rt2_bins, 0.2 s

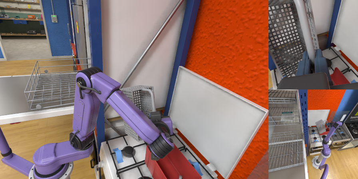R 219 -357 402, 91 28 -32, 35 -92 20, 11. Camera -257 -428 769, 83 29 -47, 36 -93 7

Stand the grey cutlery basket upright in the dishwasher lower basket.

0 129 147 141 106 144 139 255
